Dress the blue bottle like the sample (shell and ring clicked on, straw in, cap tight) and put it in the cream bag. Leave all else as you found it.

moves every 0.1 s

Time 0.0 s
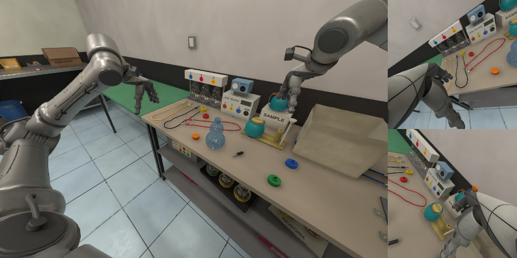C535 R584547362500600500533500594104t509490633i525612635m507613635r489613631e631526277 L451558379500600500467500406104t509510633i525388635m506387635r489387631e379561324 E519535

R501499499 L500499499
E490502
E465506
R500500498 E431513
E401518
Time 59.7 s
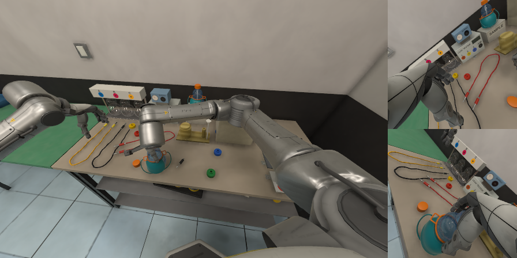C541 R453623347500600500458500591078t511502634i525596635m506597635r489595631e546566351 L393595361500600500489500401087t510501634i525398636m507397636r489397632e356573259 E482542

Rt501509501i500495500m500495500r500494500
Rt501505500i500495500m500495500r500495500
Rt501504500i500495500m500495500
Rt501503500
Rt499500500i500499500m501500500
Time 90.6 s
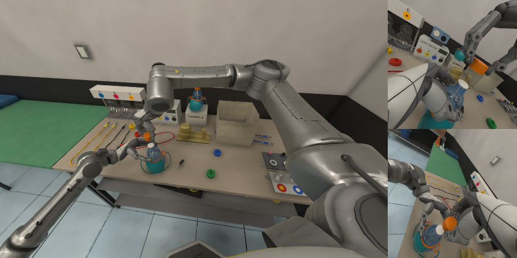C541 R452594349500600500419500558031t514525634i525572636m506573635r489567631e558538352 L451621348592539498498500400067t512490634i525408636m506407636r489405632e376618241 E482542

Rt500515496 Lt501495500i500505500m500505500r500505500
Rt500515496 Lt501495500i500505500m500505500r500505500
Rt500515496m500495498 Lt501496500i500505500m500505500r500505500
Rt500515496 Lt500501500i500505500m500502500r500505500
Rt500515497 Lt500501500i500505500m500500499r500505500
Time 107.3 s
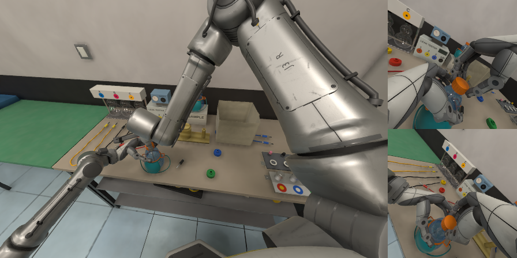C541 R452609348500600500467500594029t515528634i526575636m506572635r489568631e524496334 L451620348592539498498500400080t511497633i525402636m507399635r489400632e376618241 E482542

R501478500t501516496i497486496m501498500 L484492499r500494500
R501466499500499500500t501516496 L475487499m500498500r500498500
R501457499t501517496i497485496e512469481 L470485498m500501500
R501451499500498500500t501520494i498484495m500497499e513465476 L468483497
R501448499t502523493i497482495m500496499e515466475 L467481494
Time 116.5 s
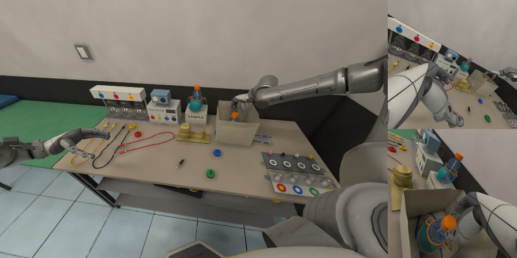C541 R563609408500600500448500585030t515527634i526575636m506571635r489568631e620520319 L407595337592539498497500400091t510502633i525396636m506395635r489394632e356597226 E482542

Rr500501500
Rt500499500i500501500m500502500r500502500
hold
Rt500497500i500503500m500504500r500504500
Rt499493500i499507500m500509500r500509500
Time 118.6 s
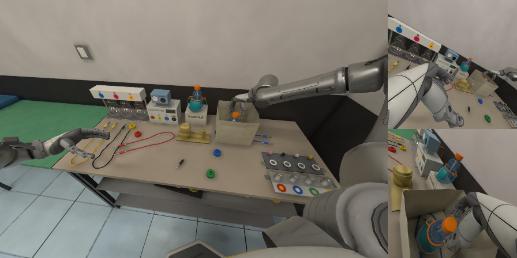C541 R563608408500600500448500585059t512513634i525588636m507588635r489589632e620519319 L407595337592539498497500400091t510502633i525396636m506395635r489394632e356597226 E482542

R500482499
R500472498
R500465498
R499460498
R499460496e500487492
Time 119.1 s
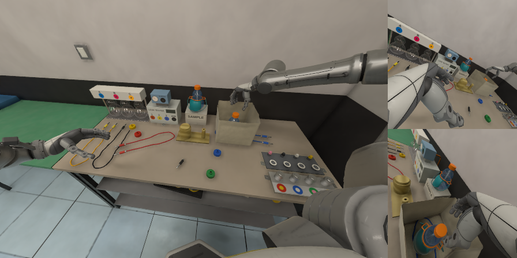C541 R563592407500600500448500585059t512513634i525588636m507588635r489589632e622515315 L407595337592539498497500400091t510502633i525396636m506395635r489394632e356597226 E482542

R499464491e502488490
R499469484
R499475474
R499481465
R498486462
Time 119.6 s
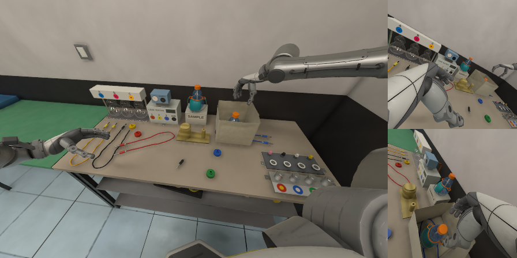C541 R562579395500600501448499585059t512513634i525588636m507588635r489589632e628512305 L407594337592539498497500400091t510502633i525396636m506395635r489394632e356597226 E482542

R498490465
R498494473
R498496481
R499497490
hold
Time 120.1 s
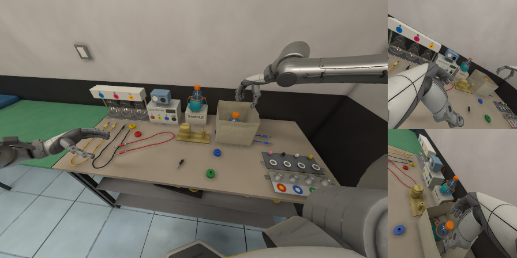C541 R561576385500600500448500585059t512513634i525588636m507588635r489589632e633514297 L407594337592539498497500400091t510502633i525396636m506395635r489394632e356597227 E482542

hold
hold
hold
hold
hold
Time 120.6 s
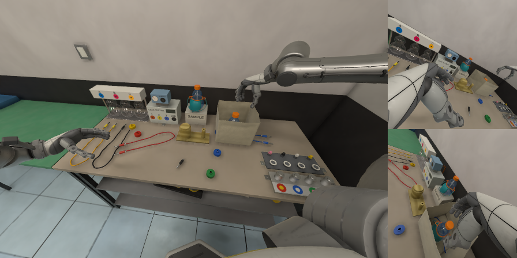C541 R561576385500600500448500585059t512513634i525588636m507588635r489589632e633514297 L407594337592539498497500400091t510502633i525396636m506395635r489394632e356597227 E482542

hold
hold
hold
hold
hold
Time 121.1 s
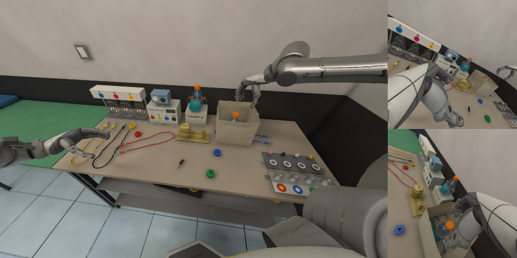C541 R561576385500600500448500585059t512513634i525588636m507588635r489589632e633514297 L407594337592539498497500400091t510502633i525396636m506395635r489394632e356597227 E482542

done
